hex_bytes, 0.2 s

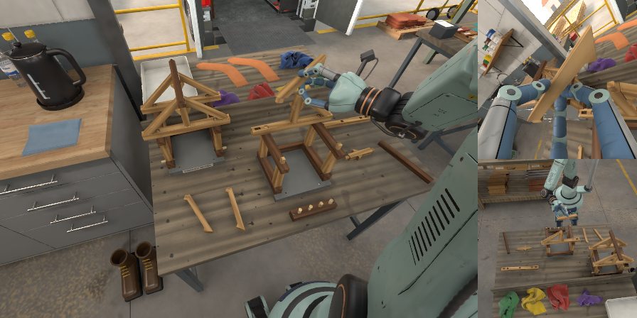R 169 327 505, -70 14 70, 30 95 11, 12, tips 0 -19 148, 7 9 144, -6 9 144. Base. Head -17 53. Camera 1526, 0 80 61, 100 0 0

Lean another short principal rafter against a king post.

78B8518F6822992674FFF8008008007F980C7FA80C80C7F9800800800800800
